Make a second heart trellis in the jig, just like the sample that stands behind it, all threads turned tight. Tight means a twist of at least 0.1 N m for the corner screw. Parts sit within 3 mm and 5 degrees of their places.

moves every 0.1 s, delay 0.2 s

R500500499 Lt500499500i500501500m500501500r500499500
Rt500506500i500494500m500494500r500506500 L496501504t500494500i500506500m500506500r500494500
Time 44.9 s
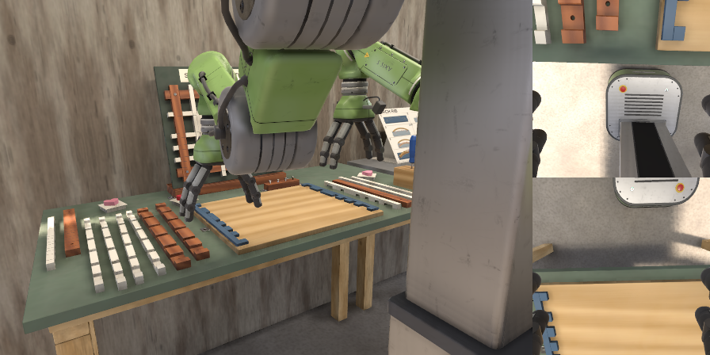C514 R552541458500600500413500451126t518426647i518574647m482574647r482426647e589506396 L476556422500600500587500549126t518574647i518426647m482426647r482574647e500511351

Rt500512500i500489500m500489500r500511500 L489503510t500488500i500512500m500512500r500488500
Ri500489500m500489500r500511500 L481506518t500488500i500512500m500512500r500488500
Rt500509499i500489499m500489499r500511499 L475508525t500491500i500511500m500511500r500489500
Rt500506500i500489500m500489500r500511500 L469510532t500494500i500511500m500511500r500489500
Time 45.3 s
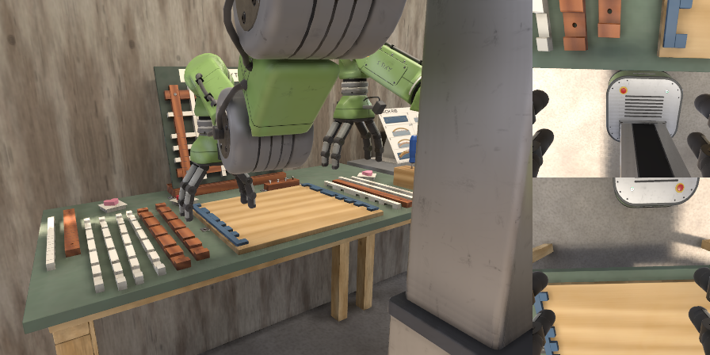C514 R552541458500600500413500451115t518435647i518566647m482566647r482434647e589506396 L473557425500600500587500549114t518565647i518435647m482435647r482565647e499511353

Rt500505500i500489500m500489500r500511500 L463512538t500495500i500511500m500511500r500489500
Rt500506500i500488500m500488500r500512500 L459514541t500495500i500511500m500511500r500489500
Rt500507500i500489500m500489500r500511500 L457514543501499501500t500494500i500511500m500511500r500489500
Rt500508500i500489500m500489500r500511500e500499500 L457514543t500493500i500511500m500511500r500489500e472503545
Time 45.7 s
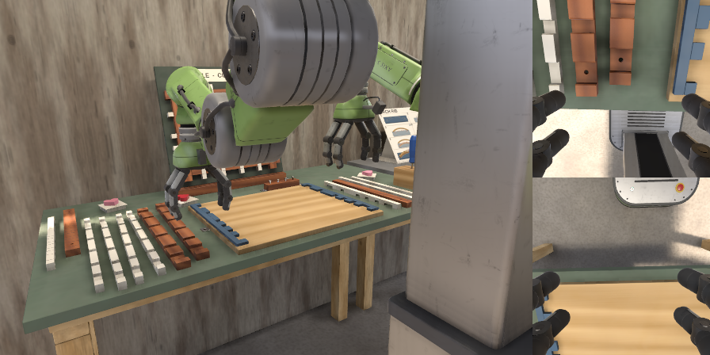C514 R552541458500600500413500451094t518443647i518553647m482553647r482447647e589506396 L460562439501600499587500549093t518557647i518448647m482448647r482552647e493512368

R501499499t500508500i500488500m500488500r500512500 L457513543t500492500i500511500m500511500r500489500e470501545
Rt500508500i500488500m500488500r500512500 L458513542t500491500i500512500m500512500r500488500
Rt500509500i500488500m500488500r500512500 L459513541t500491500i500512500m500512500r500488500
Rt500509500i500488500m500488500r500512500 L464515536t500491500i500511500m500511500r500489500
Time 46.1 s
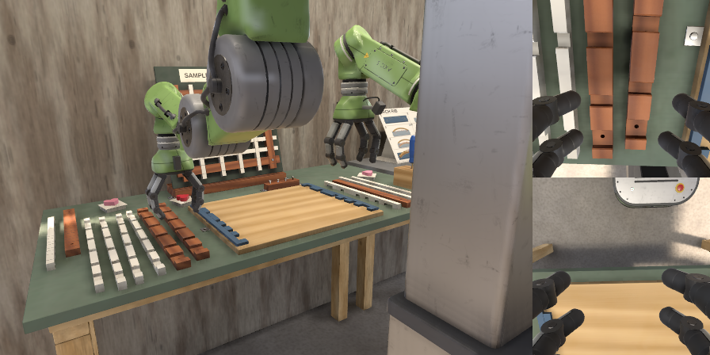C514 R552541458500600500413500451071t518452647i518539647m482539647r482461647e589506396 L442568457501600498587500550072t518548647i518460647m482460647r482540647e481512388

Rt500510500i500488500m500488500r500512500 L470516531t500490500i500505500m500505500r500495500
Rt500512500i500488500m500488500r500512500 L477516523503499501500t500488500i500504500m500504500r500496500
Rt500512500i500494500m500494500r500506500 L485516515t500492500r500499500
Rt500512500i500496500m500496500r500504500 L493513507t500493499i500513497m500513497r500487497
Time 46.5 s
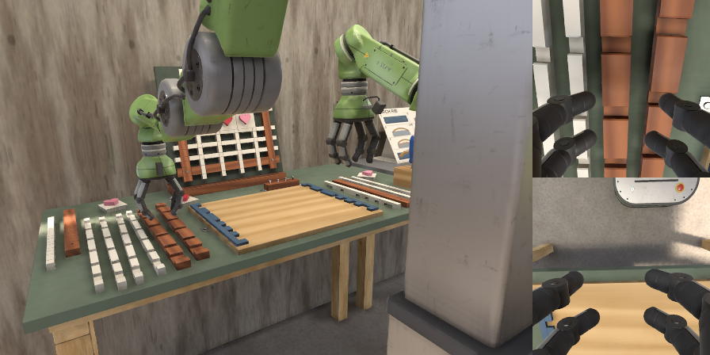C514 R552541458500600500413500451042t518466647i518524647m482524647r482476647e589506396 L427576472501600499587500550047t518535647i518471647m482471647r482529647e467504407

Rt500503499i500497499m500497499r500503499 Lt500497500i500501500m500501500r500499500
Rt500507498i500486496m500486496r500514496 Lt500494498i500506498m500506498r500493498
Rt500503500i500499500m500499500r500501500 Lt500498500i500495501m500495501r500505501
hold
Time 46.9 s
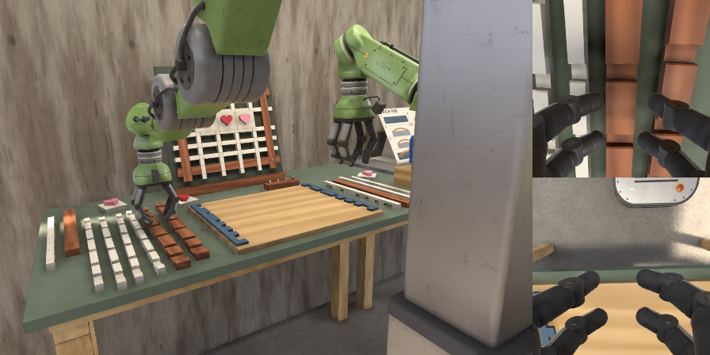C514 R552541458500600500413500451026t518475646i518518646m482518646r482482646e589506396 L425579474500600500586500550035t518528646i518477646m482477646r482523646e465504409

Rt500502501
L500501500
Rt500502500 L500508498
L501514497
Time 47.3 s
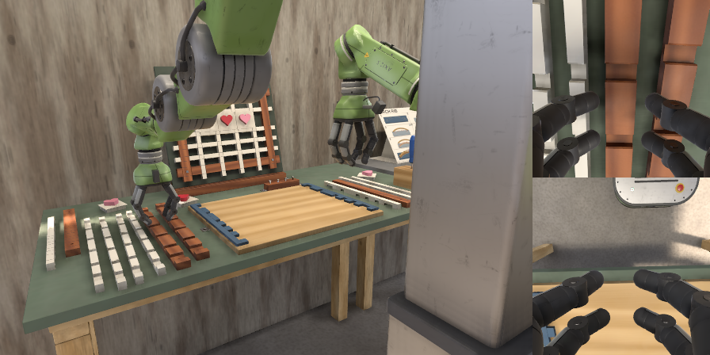C514 R552541458500600500413500451023t518479647i518519647m482519647r482481647e589506396 L425580474500600500586500550037t518527646i518474647m482474647r482527647e465504409

L502516497499501500500
L501513499
L500510499
L501508498t500497500i500503500m500503500r500497500
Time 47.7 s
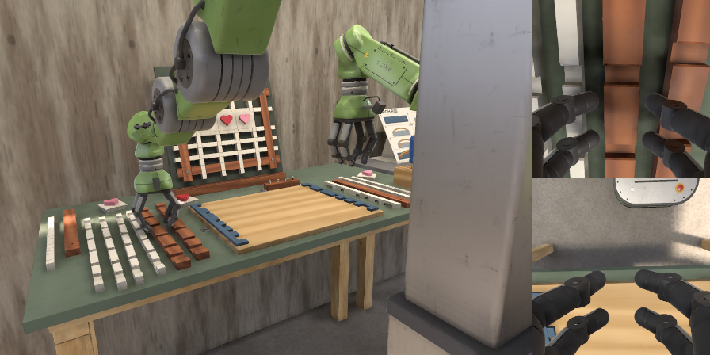C514 R552541458500600500413500451022t518480646i518519647m482519647r482481647e589506396 L425585474500600499587500550037t518527646i518474647m482474647r482527647e465505410

L501504499t500495500i500505500m500505500r500495500
L501502499
Lt500495500i500505500m500505500r500495500
Lt500495499i500508498m500507498r500493498
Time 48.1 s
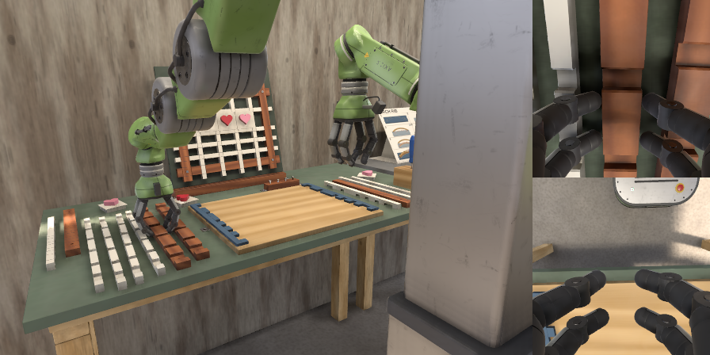C514 R552541458500600500413500451022t518480646i518519647m482519647r482481647e589506396 L425588474500600499587500550030t518523647i518477647m482477647r482523647e464505410

Lt500486495i500520492m500520492r500480492
Lt500479491i500530486m500530486r500470486
Lt500482492i500527488m500526488r500473488
Lt500483493i500525490m500524490r500475490
Li500524490r500476490
hold
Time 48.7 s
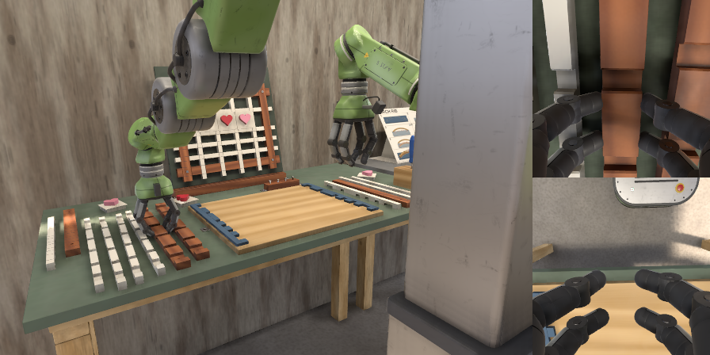C514 R552541458500600500413500451022t518480646i518519647m482519647r482481647e589506396 L425588474500600500587500550026t518521646i518479646m482479646r482521646e464505410

L501498498i500525490
L501497498
hold
L501498499
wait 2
R498500504 L501497499
R493500512500501500500 L501496499
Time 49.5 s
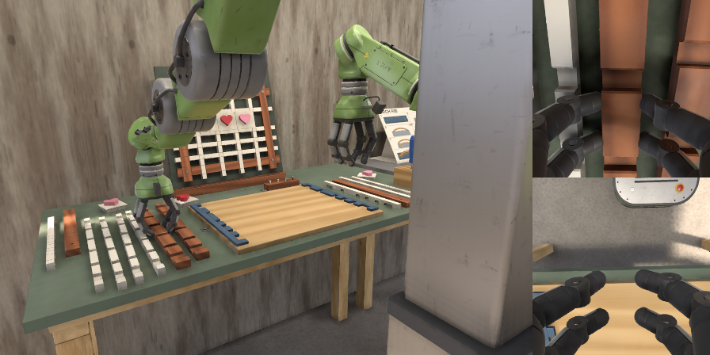C514 R552541458500600500413500451022t518480646i518519647m482519647r482481647e589506396 L425588473500600500587500550026t518521646i518479646m482479646r482521646e465505410

R487500522500503500500 L501489499
R482499530501504500500 L501480499
R478499537501505500500 L508472500500497500500
R476498544500506501500 L520467500500494500500
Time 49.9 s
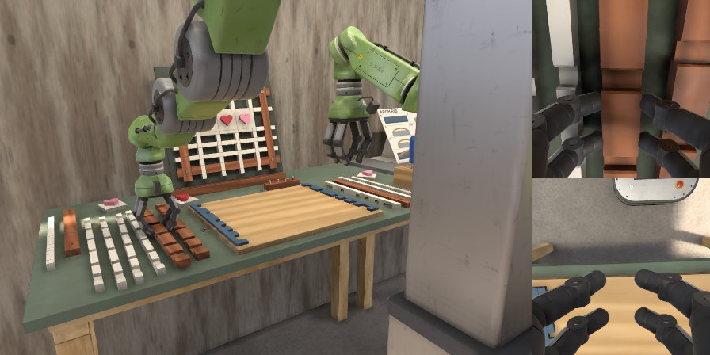C514 R548541465500600500411500454022t518480646i518519647m482519647r482481647e584506405 L426585473500600500587500550026t518521646i518479646m482479646r482521646e465505409

R479495550501507501500 L538473501499488500500
R486492555501507501500 L555483502499481501500
R498488557501508501500e481488548 L566493503498474500500
R510484556502509501500e489483545 L569498504498470500500
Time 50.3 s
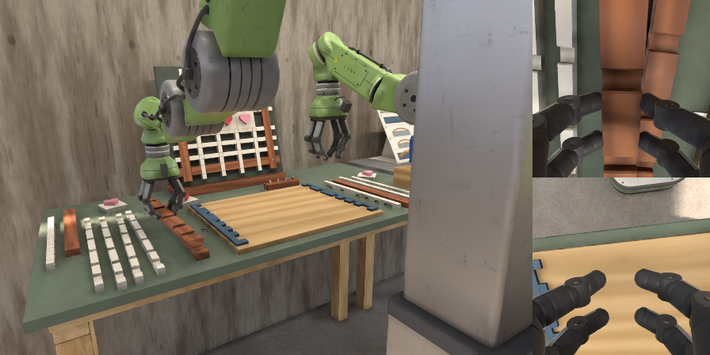C514 R539540483501600499408500461022t518480646i518519647m482519647r482481647e573504424 L436574474499600500580500560026t518521646i518479646m482479646r482521646e474508405

R520482552502508501500 L570499504498468500500
R527481547502507500500 L570500503498466500500
R529481540502506500500 L568499503498465499500
R526483534502505500500 L567500503498465499500
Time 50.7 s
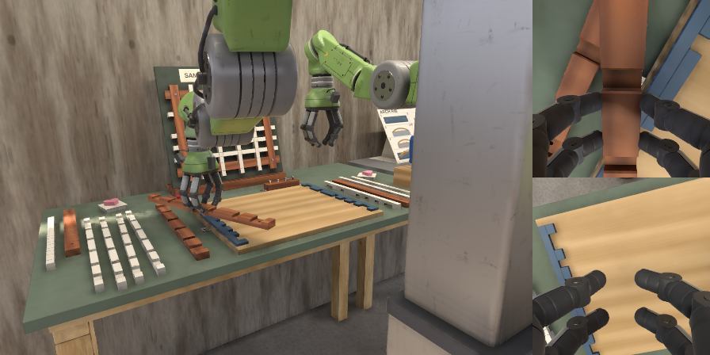C514 R541535503500600499404500471022t518480646i518519647m482519647r482481647e570498437 L460573476499600498553502584026t518521646i518479646m482479646r482521646e484511403

R521487526501503500500 L567499503498465499500
R516489520501502500500 L567499503499466499500
R510493512 L567499503499468499500
R505496504 L566500502499470498500
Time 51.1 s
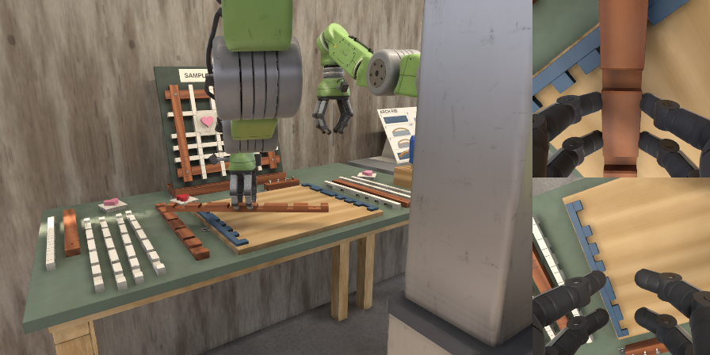C514 R552529518500600499403500477022t518480646i518519647m482519647r482481647e572492449 L488573477500600495506505600026t518521646i518479646m482479646r482521646e495514403

Re501485496 L561500502499474498500e513501505
L553502502499479498500
L542506501500486499500
L529510500500492499500
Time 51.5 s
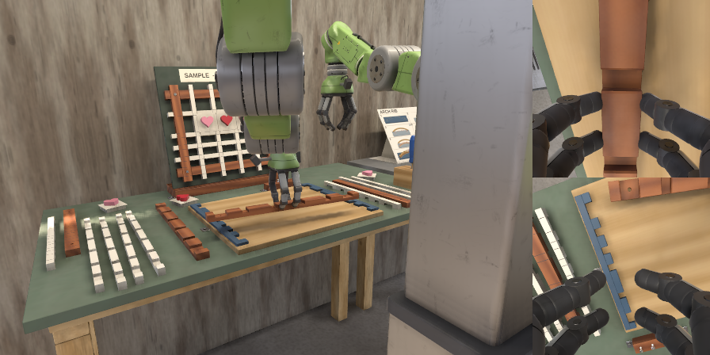C514 R555527522500600499402500478022t518480646i518519647m482519647r482481647e573486450 L518574479504600494461507592026t518521646i518479646m482479646r482521646e506515406

R499499499 L516509500500496499500
hold
hold
hold
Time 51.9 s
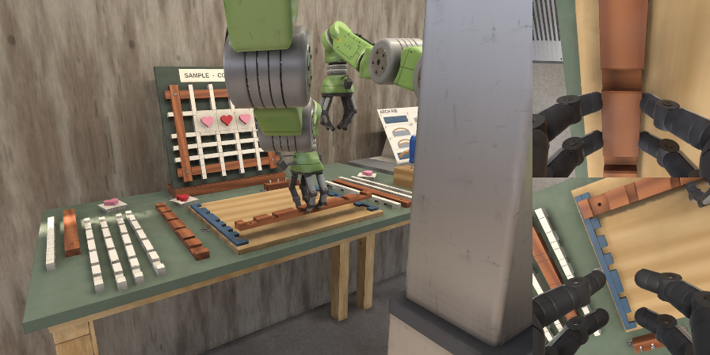C514 R555527522500600500402500478022t518480646i518519647m482519647r482481647e573487450 L529577480505600494451508587026t518521646i518479646m482479646r482521646e510515407

L500499498501500500500
L500499498
R500499498
R500498497
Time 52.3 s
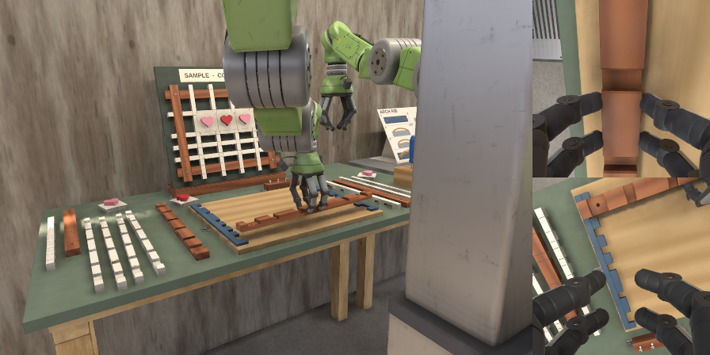C514 R554527522500600500402500478022t518480646i518519647m482519647r482481647e573487450 L529577480505600495451507587026t518521646i518479646m482479646r482521646e510515407

hold
hold
hold
L499501498
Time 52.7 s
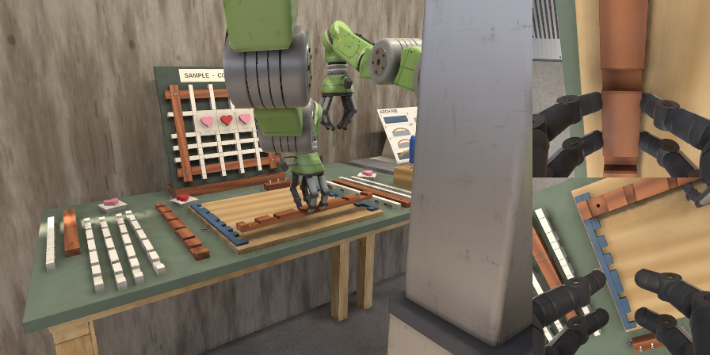C514 R555527522500600500402500478022t518480646i518519647m482519647r482481647e573486450 L529577480505600495451507587026t518521646i518479646m482479646r482521646e510515407

L498504498500501500500
L498506498
L499505498
L499505498
L499505498
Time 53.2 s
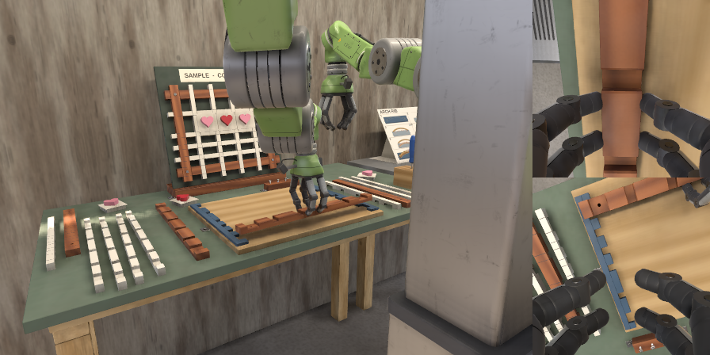C514 R555527522500600500402500478022t518480646i518519647m482519647r482481647e573486450 L528579480505600495452507587026t518521646i518479646m482479646r482521646e510515407

L499504498
L498503498
L497501498
L497501497500500500500
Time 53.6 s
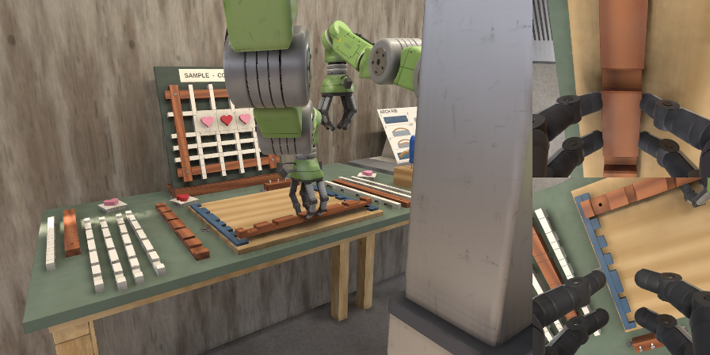C514 R555527522500600500402500478022t518480646i518519647m482519647r482481647e573486450 L528582479505600495452507587026t518521646i518479646m482479646r482521646e509516407

L498500498499500501500
L499501498499500502500
L499501499
L500501499
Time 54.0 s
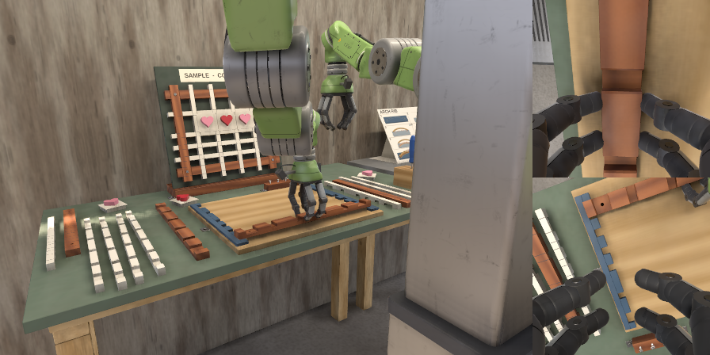C514 R555527522500600500402500478022t518480646i518519647m482519647r482481647e573486450 L527582479504600494452508587026t518521646i518479646m482479646r482521646e510516407

L499501500
R499499498 L498501502
L498501503
L498502503
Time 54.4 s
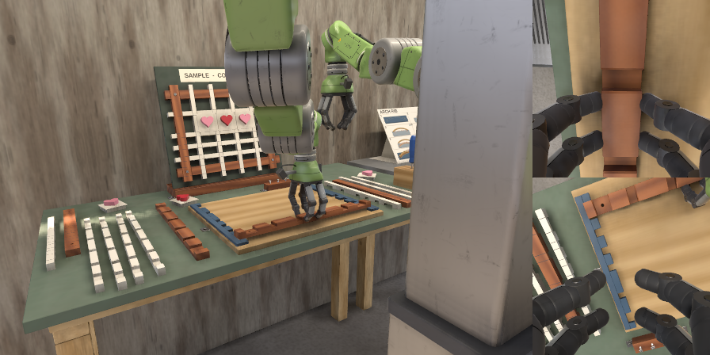C514 R555527521500600500402500478022t518480646i518519647m482519647r482481647e573486450 L527583479503600494452507587026t518521646i518479646m482479646r482521646e510516408

L499501501503500501500
L500501499505500503500
L500502498505500503500
L501503498504500502500i500527489m500525490r500477491
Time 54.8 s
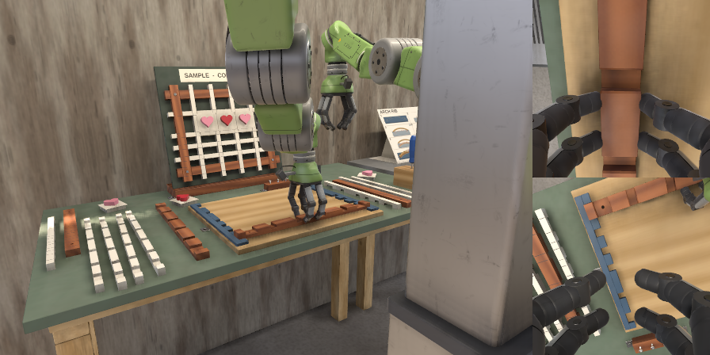C514 R555527521500600500402500478022t518480646i518519647m482519647r482481647e573486450 L527584480502600495452506587026t518520646i518478646m482478646r482520645e510516407

hold
L500501498
hold
hold
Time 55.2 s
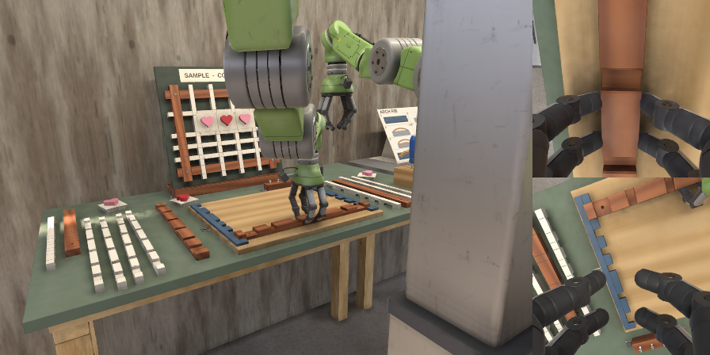C514 R554527521500600500402500478022t518480646i518519647m482519647r482481647e573486450 L527585480500600499452500588026t518520646i518478646m482479646r482521646e510518405

Lt500491497i500514495m500513496r500488496
Lt500501500i500501500m500501500r500499500
L500500498i500499500m500499500r500501500
L500499499t500501500i500499500m500499500r500501500
Lt500501500i500498500m500498500r500501500
L499497498t500502500i500498500m500498500r500502500
L499488498t500504500i500496500m500496500r500504500
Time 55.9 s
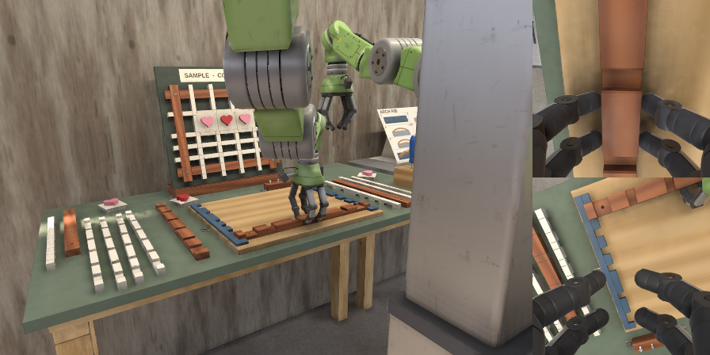C514 R555527522500600500402500478022t518480646i518519647m482519647r482481647e573486450 L527584480500600499452501588030t518522646i518476646m482476646r482523646e510518405

L497479498t500498500i500502500m500501500r500498500
L486474495500497500500i500504500m500504500
L471477490500493500500m500504500
L455484487500489500500t500497500i500505500m500504500r500496500
